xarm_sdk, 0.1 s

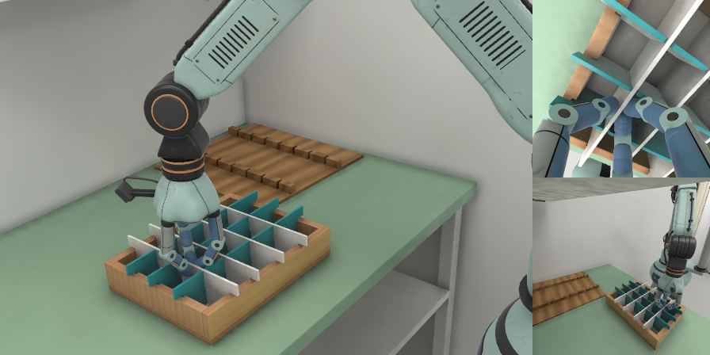R 433 239 74, 2 1 -100, 4 -100 -1, 4, tips 0 -12 147, 7 6 146, -7 6 145. Base. Camera -201 767 599, 60 -67 -43, -76 -65 -5
arm.set_servo_cartesian([432.6, 238.6, 74.1, -179.3, -1.4, 2.3])
arm.set_gripper_position(24)
arm.move_thumb(0.0, -11.6, 146.5)
arm.move_index(6.6, 6.5, 146.5)
arm.move_middle(-6.7, 6.1, 145.4)
base.move(0.0, 0.0, 0.0)

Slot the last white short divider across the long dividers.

arm.set_servo_cartesian([432.4, 238.6, 73.2, -179.3, -1.4, 2.3])
arm.set_gripper_position(145)
arm.move_thumb(0.0, -22.6, 146.5)
arm.move_index(18.0, 12.0, 146.4)
arm.move_middle(-19.2, 12.1, 145.9)
base.move(-0.1, 0.1, 0.0)
